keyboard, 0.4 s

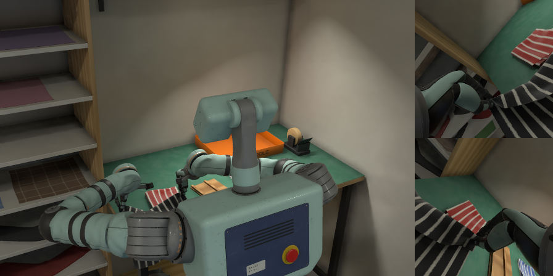R -71 925 1446, -4 100 7, -48 -9 88, 0, tips 11 27 104, 17 37 104, 4 39 104. L -273 918 1340, -5 100 8, 47 9 -88, 0, tips 12 -28 104, 17 -39 104, 3 -43 103. Base. Camera 1013, 1 44 90, 100 -2 0

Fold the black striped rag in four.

R> a4 f11 w14 L> a4 f12 w14 x1
